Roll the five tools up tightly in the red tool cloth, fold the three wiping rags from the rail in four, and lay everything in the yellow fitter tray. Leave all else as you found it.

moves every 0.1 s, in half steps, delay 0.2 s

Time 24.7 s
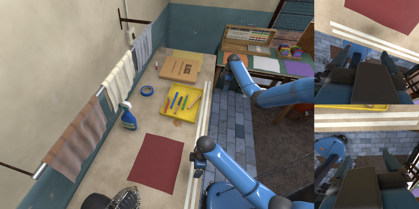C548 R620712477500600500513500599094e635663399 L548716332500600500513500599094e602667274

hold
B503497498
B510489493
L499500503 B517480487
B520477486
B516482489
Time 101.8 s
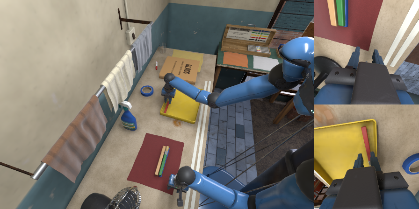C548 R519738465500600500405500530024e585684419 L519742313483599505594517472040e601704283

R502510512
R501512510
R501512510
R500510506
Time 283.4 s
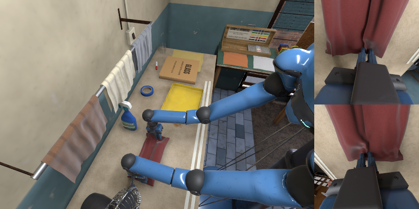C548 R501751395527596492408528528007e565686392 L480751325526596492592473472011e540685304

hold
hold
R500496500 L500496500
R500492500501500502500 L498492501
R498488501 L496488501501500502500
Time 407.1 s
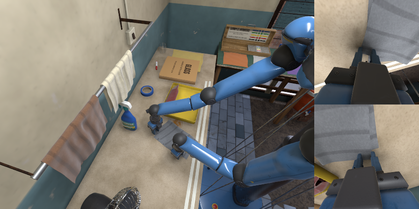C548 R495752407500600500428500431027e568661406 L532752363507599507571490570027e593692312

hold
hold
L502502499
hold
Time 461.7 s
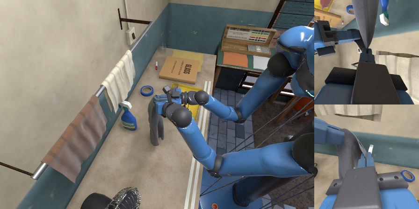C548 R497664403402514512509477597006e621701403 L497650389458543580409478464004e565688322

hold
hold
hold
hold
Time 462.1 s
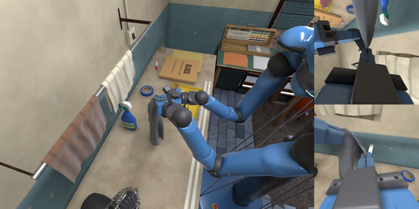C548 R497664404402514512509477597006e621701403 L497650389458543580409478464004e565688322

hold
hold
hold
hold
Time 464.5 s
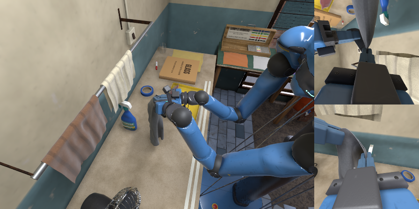C548 R497664404402514512509477597006e621701403 L497650389458543580409478464004e565688322

hold
hold
hold
hold
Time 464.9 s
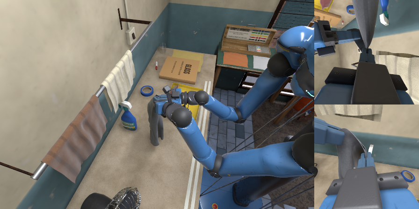C548 R497664404402514512509477597006e621701403 L497650389458543580409478464004e565688322

hold
hold
hold
hold
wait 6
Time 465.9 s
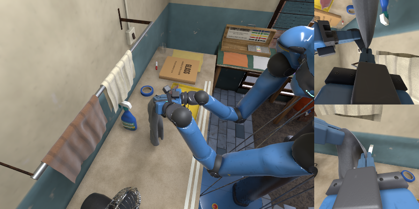C548 R497664404402514512509477597006e621701403 L497650389458543580409478464004e565688322

hold
hold
hold
hold
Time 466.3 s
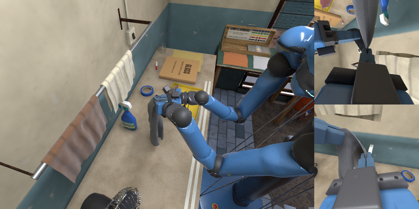C548 R497664404402514512509477597006e621701403 L497650389458543580409478464004e565688322

hold
hold
hold
hold
hold
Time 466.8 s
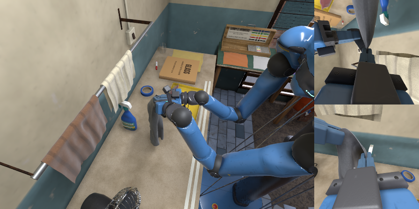C548 R497664404402514512509477597006e621701403 L497650389458543580409478464004e565688322

hold
hold
hold
hold
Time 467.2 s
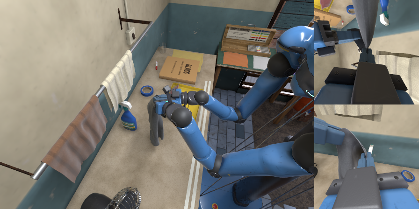C548 R497664404402514512509477597006e621701403 L497650389458543580409478464004e565688322

hold
hold
hold
hold
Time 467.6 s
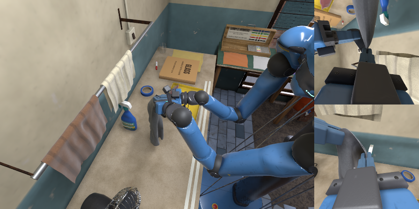C548 R497664404402514512509477597006e621701403 L497650389458543580409478464004e565688322

hold
hold
hold
hold
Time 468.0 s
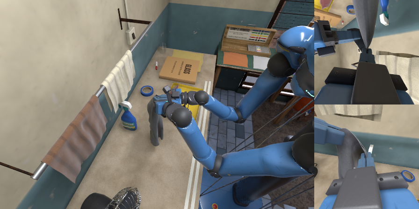C548 R497664404402514512509477597006e621701403 L497650389458543580409478464004e565688322

hold
hold
hold
hold
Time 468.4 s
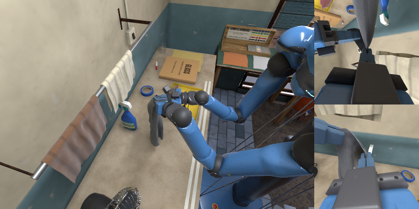C548 R497664404402514512509477597006e621701403 L497650389458543580409478464004e565688322

hold
hold
hold
hold
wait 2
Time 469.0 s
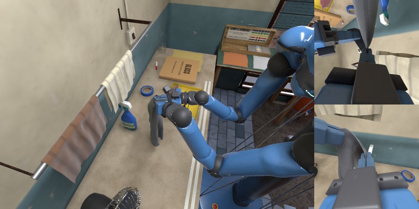C548 R497664404402514512509477597006e621701403 L497650389458543580409478464004e565688322

hold
hold
hold
hold
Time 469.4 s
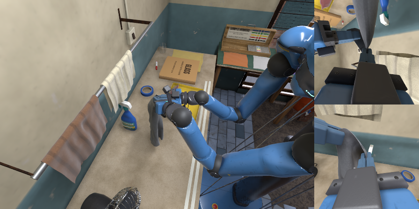C548 R497664404402514512509477597006e621701403 L497650389458543580409478464004e565688322

hold
hold
R501500504502498499500 L501500502
R502498506 L502500506500502500500
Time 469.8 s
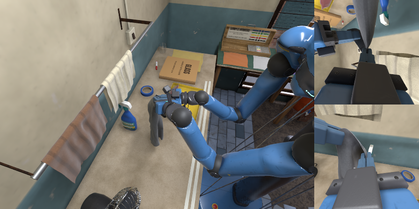C548 R497664404402514512509477597006e621701403 L497650389458543580409478464004e565688322

R504496511503498497500 L504500511502504499500
R506496517507496495500 L505498515
R508496523508494493500 L505500520504504499500
R509496526508494493500 L507500525504506499500
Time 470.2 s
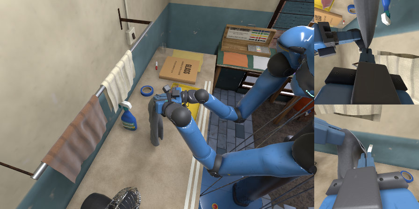C548 R498663406402516510506474596006e620701404 L497650391460543581409479466004e565688322

R511494532510492492500 L508500529504506499500
R512492536512492492500 L509500533506506498500
R512492540513492489500 L509502537506508498500
R513492542513490489500 L509502539506510498500
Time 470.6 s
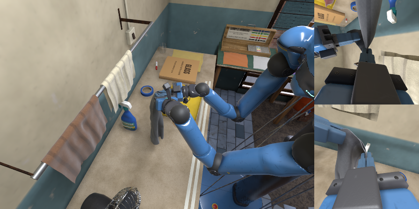C548 R500662413402521506498466594006e619701406 L499650398464540584407481469004e566687324

R513494544515490488500 L510500541506510498500
R515492548517490488500 L511502543506510498500
R517490549516488486500 L511502543508510497500
R518492551516488486500 L514502546508510497500
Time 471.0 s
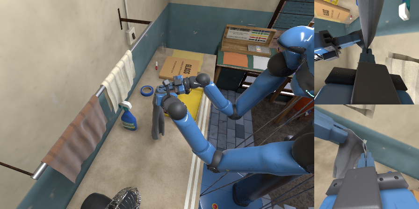C548 R503661423404529501488456589006e615700410 L501651407471537588404484476004e565686327

R516492554516488486500 L514502546506510498500
R516490554518488485500 L513500549508510497500
R516490554518486485500 L513500549507510495500
R516492552518488485500 L512502547507510495500
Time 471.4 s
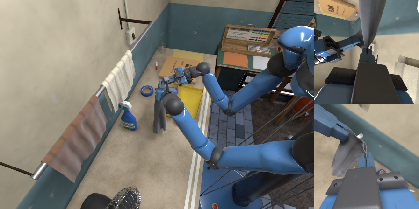C548 R507659435408540497474447581006e608697417 L504651418479533592402487482004e565685331

R518492551516488486500 L512502547508510497500
R518490551516488486500 L511502545508510497500
R516490552517488488500 L511502545506510498500
R515492550517488488500 L511502545506510498500
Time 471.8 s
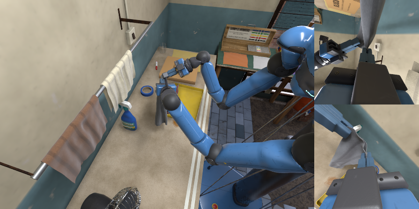C548 R511657446414550494460440570006e602692426 L506652428487529595401490490004e565683334

R516492545515490488500 L510500541506510498500
R514492542515490488500 L511500538506510498500
R511492538513490489500 L510500535506508498500
R511494537513492489500 L509500531506506498500
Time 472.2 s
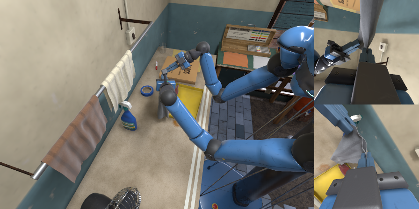C548 R514655457419558493449436558006e598688434 L508652438495525597400492497004e564680338

R511494532512494492500 L508502529506506498500
R510494528510494492500 L509502525504506499500
R508494523508494493500 L507500521502506499500
R507496519507496495500 L503498516502504499500
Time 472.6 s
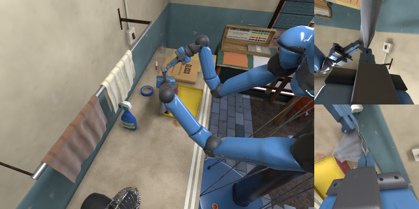C548 R517654464424564494442435549006e595683440 L510653445500521598400494502004e563678341

R505496513506498498500 L501500510502502499500
R503498508503498497500 L502500506
L503498503
hold
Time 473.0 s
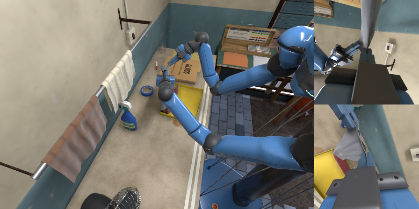C548 R518654467426567494439435545006e594682443 L511653447502520598400494504004e563677343

hold
hold
hold
R502498499
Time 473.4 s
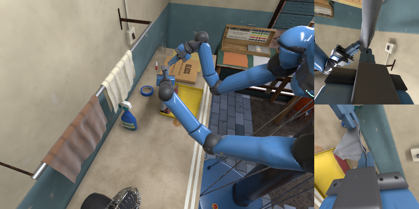C548 R518654467426567494438436545006e594681443 L511653448502520598400494504004e563677343

hold
L501498497
hold
L499500498
hold
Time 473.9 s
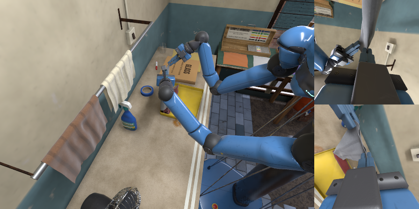C548 R518653467426567494438436545006e594681443 L511652447502520598400494504004e563677343

R500500500
hold
hold
hold
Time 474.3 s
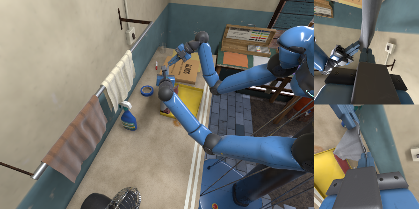C548 R518654467426567494438436545006e594681443 L511653447502520598400494504004e563677343

hold
hold
hold
hold
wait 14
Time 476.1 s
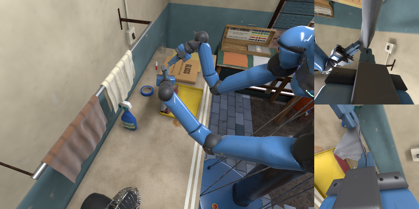C548 R518654467426567494438436545006e594681443 L511653447502520598400494504004e563677343

hold
hold
hold
hold
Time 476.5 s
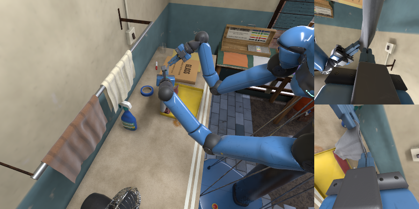C548 R518654467426567494438436545006e594681443 L511653447502520598400494504004e563677343

hold
hold
hold
hold
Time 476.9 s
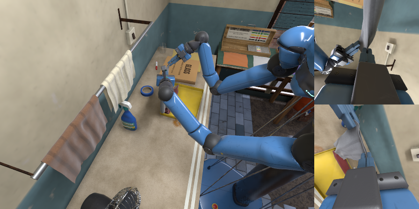C548 R518654467426567494438436545006e594681443 L511653447502520598400494504004e563677343

hold
hold
hold
hold
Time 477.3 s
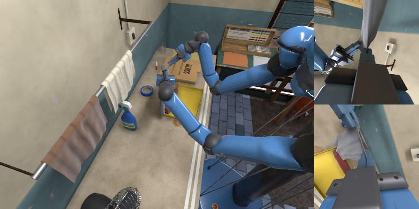C548 R518654467426567494438436545006e594681443 L511653447502520598400494504004e563677343

hold
hold
hold
hold
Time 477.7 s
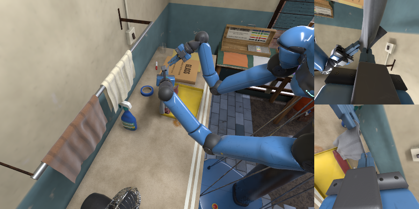C548 R518654467426567494438436545006e594681443 L511653447502520598400494504004e563677343

hold
hold
hold
hold
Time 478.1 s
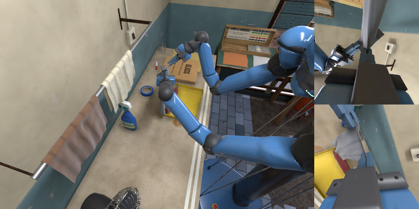C548 R518654467426567494438436545006e594681443 L511653447502520598400494504004e563677343

hold
hold
hold
hold
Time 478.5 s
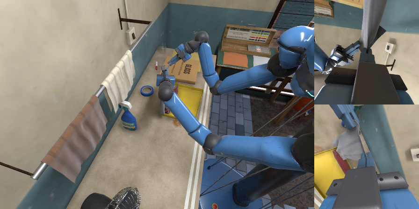C548 R518654467426567494438436545006e594681443 L511653447502520598400494504004e563677343

hold
hold
hold
hold
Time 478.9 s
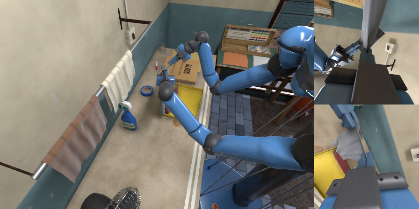C548 R518654467426567494438436545006e594681443 L511653447502520598400494504004e563677343

hold
hold
hold
hold
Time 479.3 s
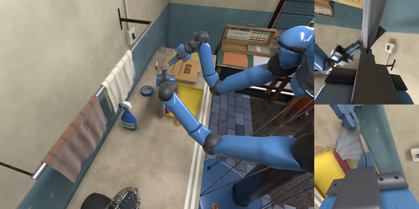C548 R518654467426567494438436545006e594681443 L511653447502520598400494504004e563677343

hold
hold
hold
hold
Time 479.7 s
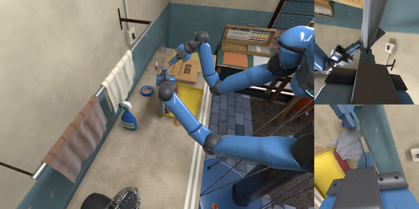C548 R518654467426567494438436545006e594681443 L511653447502520598400494504004e563677343

hold
hold
hold
hold
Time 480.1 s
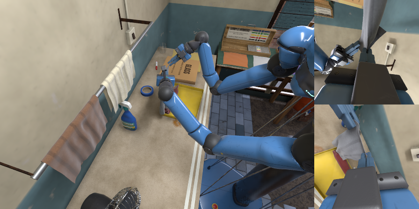C548 R518654467426567494438436545006e594681443 L511653447502520598400494504004e563677343

hold
hold
hold
hold
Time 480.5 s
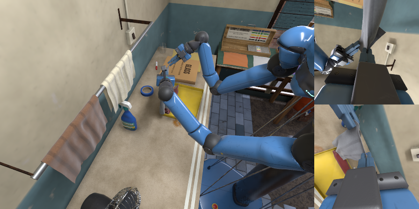C548 R518654467426567494438436545006e594681443 L511653447502520598400494504004e563677343

hold
hold
hold
hold
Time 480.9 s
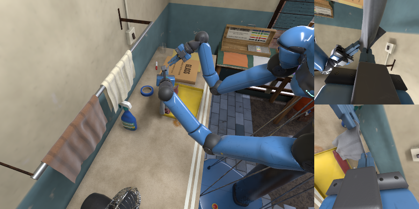C548 R518654467426567494438436545006e594681443 L511653447502520598400494504004e563677343

hold
hold
hold
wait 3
R502498499500500500510
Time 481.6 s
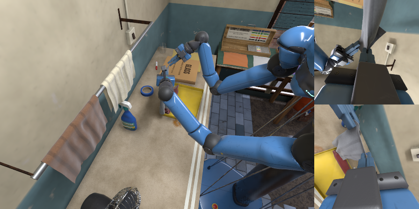C548 R518654467426567494438436545006e594681443 L511653447502520598400494504004e563677343

R504496499500500500521
R506492500
R509492501501500502526
R509492501
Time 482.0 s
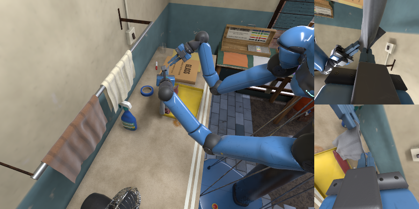C548 R518653467426567494438436545021e594681443 L511653447502520598400494504004e563677343

R509492501500500500504
R511494502497500499500
R513494506494500502504 L501498496496498501500
R514494510491500503500 L500498494491496503500
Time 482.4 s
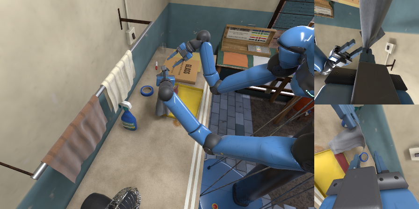C548 R520651468426567494439435545044e594681444 L511653447502520598400494504004e563677343

R517496513486500503504 L501498491489494504500
R519496517482498504500 L500496487486492507500
R519494517481498507504 L499498484482490510500
R518496515481500507500 L498496482479488512500
